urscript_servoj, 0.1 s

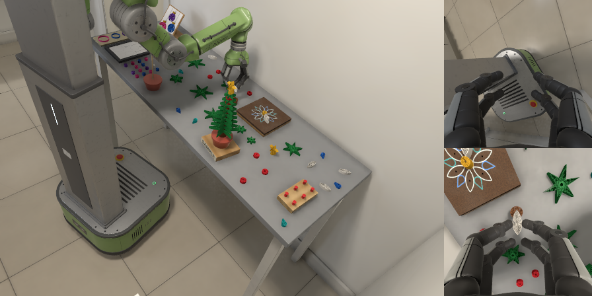R joints 16 -18 47 76 117 139 -35, 403 -331 853, -11 -14 -98, -80 60 1, 14, tips 18 -15 146, 18 14 146, -18 12 145, -18 -12 145. L joints 100 -14 10 41 135 62 -45, -29 273 523, -33 -26 -91, 54 74 -41, 50, tips 18 33 147, 18 -33 147, -18 -33 147, -18 33 147. Torso joints 762. Base. Camera -560 -852 1630, 60 32 -73, 59 -80 13
servoj([0.2769, -0.3162, 0.8118, 1.3343, 2.0375, 2.4331, -0.6143]) # right
rq_move(228) # right
set_thumb([0.018, -0.015, 0.146]) # right
set_index([0.018, 0.014, 0.146]) # right
set_middle([-0.018, 0.012, 0.145]) # right
set_ring([-0.018, -0.012, 0.145]) # right
servoj([1.7525, -0.2417, 0.1822, 0.7114, 2.3628, 1.0789, -0.7794]) # left
rq_move(154) # left
set_thumb([0.018, 0.033, 0.147]) # left
set_index([0.018, -0.033, 0.147]) # left
set_middle([-0.018, -0.033, 0.147]) # left
set_ring([-0.018, 0.033, 0.147]) # left
set_torso([0.762])
set_base([0.000, 0.000, 0.0000])

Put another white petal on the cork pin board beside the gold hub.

servoj([0.4694, -0.1713, 0.7331, 1.2621, 2.1874, 2.3361, -0.6551]) # right
rq_move(234) # right
set_thumb([0.018, -0.014, 0.146]) # right
set_index([0.018, 0.013, 0.145]) # right
set_middle([-0.018, 0.013, 0.145]) # right
servoj([1.7514, -0.2420, 0.1823, 0.7117, 2.3625, 1.0794, -0.7786]) # left
rq_move(153) # left
set_base([0.000, 0.000, -0.0001])
